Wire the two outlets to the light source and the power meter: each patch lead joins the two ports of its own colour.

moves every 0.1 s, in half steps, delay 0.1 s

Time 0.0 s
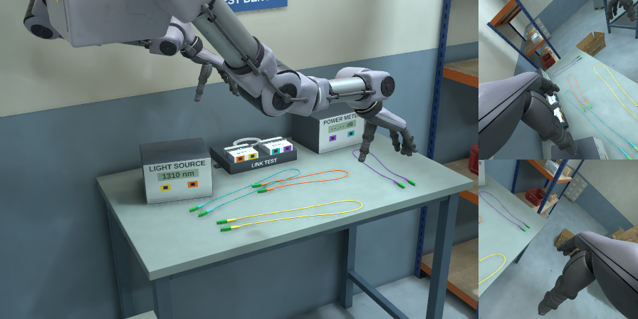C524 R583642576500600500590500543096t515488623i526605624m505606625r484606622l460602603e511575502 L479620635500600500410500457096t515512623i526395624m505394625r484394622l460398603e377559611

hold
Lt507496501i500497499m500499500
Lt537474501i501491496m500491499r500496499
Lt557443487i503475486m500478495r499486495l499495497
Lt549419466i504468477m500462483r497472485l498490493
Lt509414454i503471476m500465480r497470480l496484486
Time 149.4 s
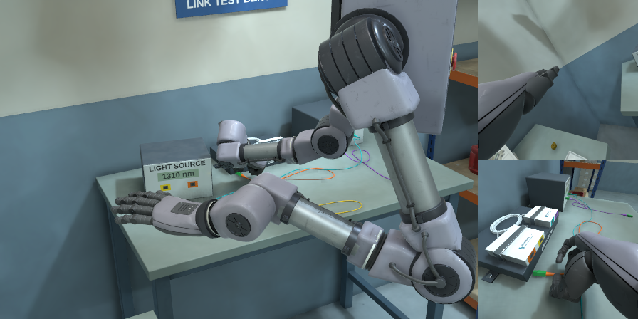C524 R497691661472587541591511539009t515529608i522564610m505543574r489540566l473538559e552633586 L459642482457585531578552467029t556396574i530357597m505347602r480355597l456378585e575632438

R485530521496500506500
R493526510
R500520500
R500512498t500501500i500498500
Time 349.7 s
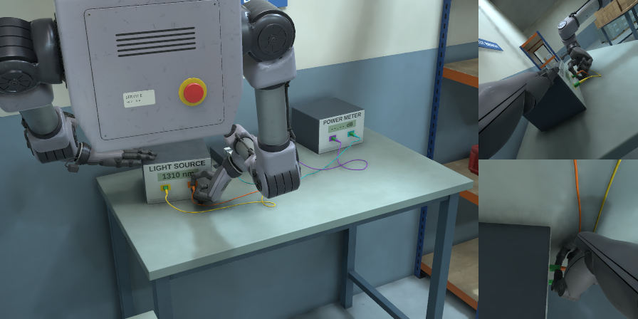C524 R456686624404508526499594466000t515536608i522555609m505543566r488541558l473539553e516638540 L411680627539591516415542469029t556396574i530357597m505347602r480355598l456378585e393616544

Rm500501498 Li496521517m499521518r501504504
R500504494i499493497r500501499l500501499 Li496521518m499521518
R500504492t501506497m500501499 Li496521518m499521518
R503504490m500501499 Li496521518m499521518
R503502488t501507497i499493496 Li496521518m499521518r501504505
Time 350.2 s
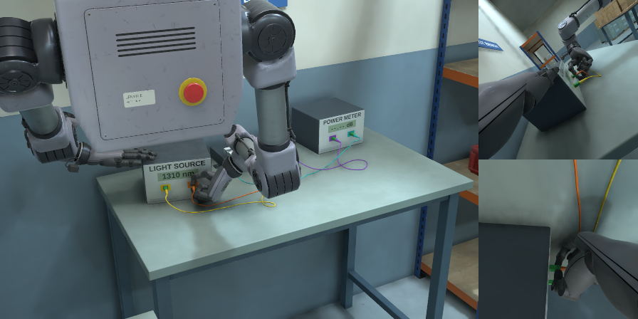C524 R457687624404508526499594466000t515536608i522554609m505544563r488543556l472540551e516638540 L411680627539591516415542469029t556396574i530357597m505347602r480355597l456378585e393616544

Li496521518m499521518r501504505
R501504488 Li496521518m499521518r501504505
Li496521518m499521518
Li496521517m499521518r501504504
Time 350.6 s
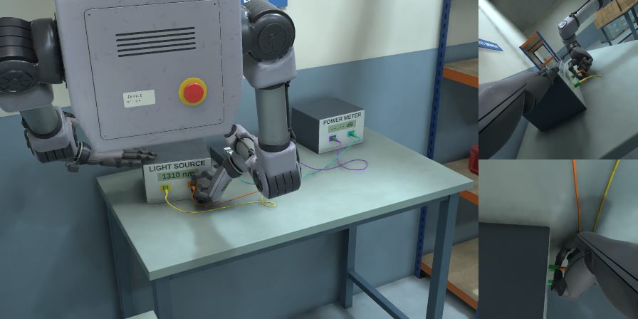C524 R457686624404508526499594467000t516536608i522554610m505545563r488543556l472540551e516638539 L411680627539591516415542469029t556396574i530357597m505347602r480355598l456378585e393616544

Li496521517m499521518
Li496521517m499521518r501504504
R501506488 Li496521517m499521518r501504504
Li496521517m499521518r501504504
R503506488 Li496521517m499521518r501504504
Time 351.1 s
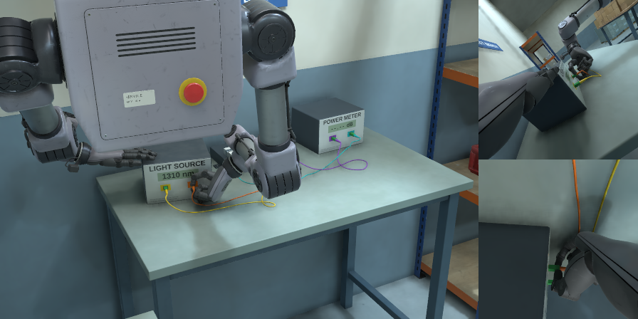C524 R457687624404508526499594467000t516536608i521554610m505545563r488543556l472540551e516638539 L411680627539591516415542469029t556396574i530357597m505347602r480355597l456378585e393616544

Li496521517m499521518
Li496521517m499521518r501504505
Li496521518m499521518r501505505
Rt501504498i500496498 Li496521518m499521518r501504505
Rt500501500i500499500 Li496521518m499521518
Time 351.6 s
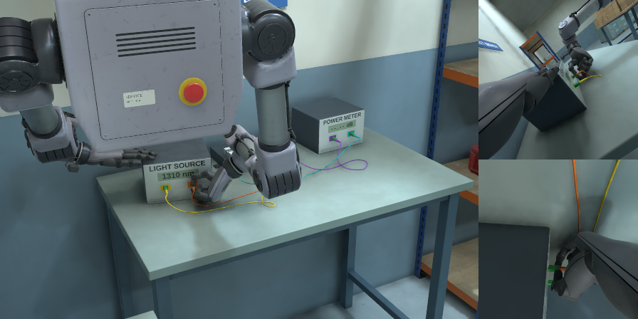C524 R457687624404508526499594467000t516536608i521554610m505545563r488543556l472540551e516638539 L411680627539591516415542469029t556396574i530357597m505347602r480356598l456378585e393616544

Rt500499500i500501500 Li496521518m499521518r501504505
Li496521518m499521518
Rt500500499i500501499 Li496521518m499521518r501504504
Rt500499499i500502499 Li496521518m499521518r501504504
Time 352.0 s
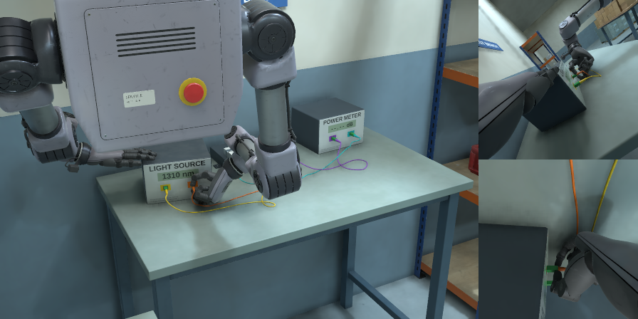C524 R457687623404508526499594466001t515534609i522555610m505545563r488543556l472540551e516638539 L411680627539591516415542469029t556396574i530357597m505347602r480355597l456378585e393616544

Rt500495500i500505500m500500501 Li496521518m499521518r501504504
Rt500495500i501508501m500499505r500498505l500498504 Li496521518m499521518
Rt500498500i501508501m500499506r500499505l500499504 Li496521518m499521518r501504505
Rt500501500i501508501m500500506r500499505l500499505 Li496521518m499521518r501504505
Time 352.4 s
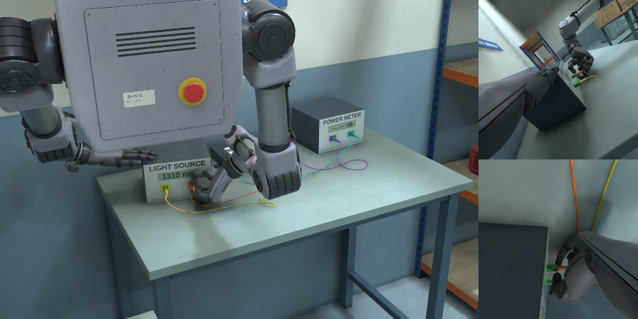C524 R457687623404508526499594466006t515530608i522558609m505544566r488541559l473539553e516638539 L411680627539591516415542469029t556396574i530357597m505347602r480355597l456378585e393616544

Ri501507501m500500506r500499505l500499504 Li496521518m499521518r501504505
Ri501507501m500499505r500499505l500499504 Li496521517m499521518r501504504
Ri501507501 Li496521517m499521518r501504504
R502506494i501508501m500500502 Li496521517m499521518r501504504
